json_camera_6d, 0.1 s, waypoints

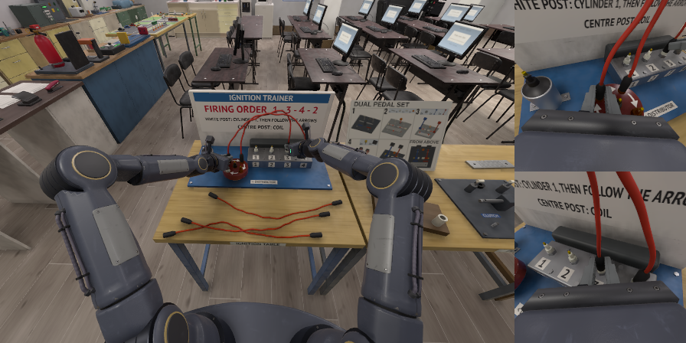R 148 -118 910, -36 -18 91, 91 -30 30, 16. L -129 -62 863, 37 -20 91, 90 31 -30, 16. Base. Head 5 45. Camera 1469, 0 -71 -71
{"right": {"position": [0.148, -0.118, 0.910], "rotation": [-0.219, -0.936, -0.274, 0.906, -0.300, 0.300], "gripper": 0.016}, "left": {"position": [-0.129, -0.062, 0.863], "rotation": [0.219, -0.932, -0.290, 0.902, 0.307, -0.305], "gripper": 0.016}, "base": [0.000, 0.000, 0.000], "head": [0.084, 0.784]}

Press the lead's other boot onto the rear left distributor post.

{"right": {"position": [0.148, -0.118, 0.910], "rotation": [-0.217, -0.936, -0.276, 0.906, -0.299, 0.300], "gripper": 0.026}, "left": {"position": [-0.129, -0.062, 0.863], "rotation": [0.218, -0.932, -0.290, 0.901, 0.306, -0.306], "gripper": 0.026}, "base": [0.000, 0.000, 0.000], "head": [0.100, 0.784]}
